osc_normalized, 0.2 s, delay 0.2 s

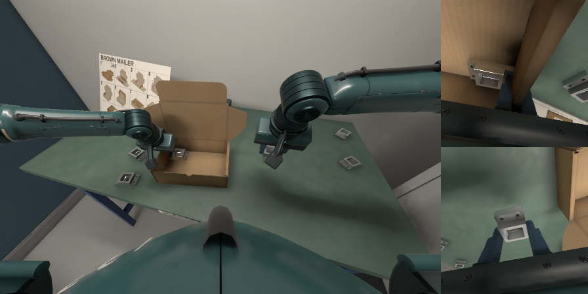R 395 -144 139, 33 -7 -94, 23 97 1, 39. L 490 202 29, 39 -2 -92, 8 100 1, 9. Base. Head 0 46. Camera 110 0 446, 70 0 -72, 0 -100 0

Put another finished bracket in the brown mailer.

[0.000, 0.000, 0.000, 0.000, 0.000, 0.000, 0.46, -0.006, -0.192, 0.000, -0.001, 0.000, -0.029, 1.00, 0.000, 0.000, 0.000, 0.000, 0.000]
